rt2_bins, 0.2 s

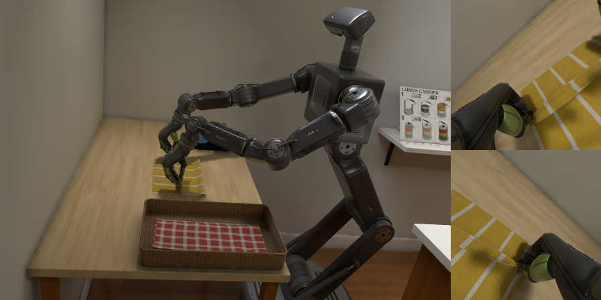R 634 -143 52, -27 -1 -96, 96 1 -27, 0, tips 13 39 124, 22 49 125, 3 50 125, -13 47 122, -27 49 109. L 612 97 54, -26 0 -97, -97 -2 26, 0, tips 16 -33 123, 21 -46 124, 3 -45 125, -13 -47 122, -28 -49 109. Base. Camera 668 1410 722, -15 -91 -38, -98 11 13

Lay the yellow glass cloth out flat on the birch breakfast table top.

0 130 129 127 128 129 128 255 128 128 128 128 128 128 128 128 128 128 128 128 128 128 128 129 128 127 128 129 128 255 128 128 128 128 128 128 128 128 128 128 128 128 128 128 128 128 128 128
